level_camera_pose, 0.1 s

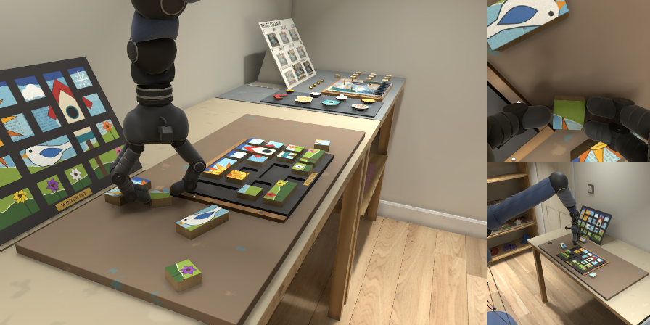R -145 358 707, 0 100 -1, -94 0 -34, 38, tips 0 -31 158, 15 29 160, -15 30 161. Base. Camera 1190, 1 38 93, 100 -3 0
R464589427500600499406500466038t500500500i500500500m500500500 B500500500

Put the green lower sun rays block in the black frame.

R464589427499600499406499466039m500501500
